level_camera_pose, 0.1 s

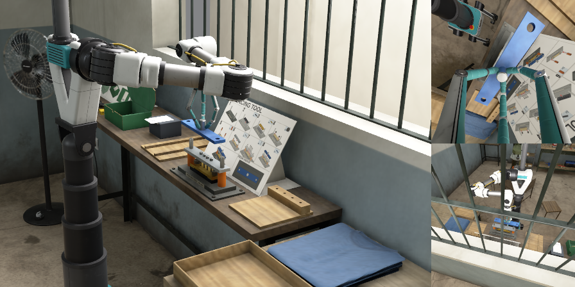R -38 697 2139, 0 100 0, 86 0 52, 18, tips 0 -18 199, 12 7 199, -11 7 199. Base. Camera 916, 0 34 94, 100 -1 0
R491674785500600500586500552018t500500500i500500500m500500500 B500500500

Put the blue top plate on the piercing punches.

R494681779500600500585500552020t500526490i473479485m527479485
